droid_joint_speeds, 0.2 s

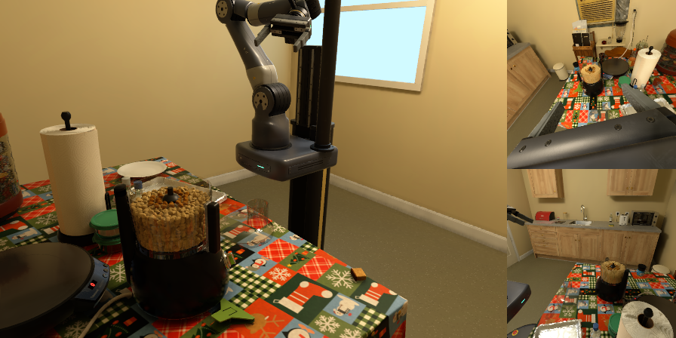R joints -100 -28 114 -60 84 -106, 218 203 521, 82 29 -48, 39 -91 11, 110. Torso joints 532. Camera 913 995 535, -58 -74 -34, -79 61 0

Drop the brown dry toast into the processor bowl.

[-0.01, 0.01, 0.00, 0.00, 0.00, 0.01, 0.00, 0.000]
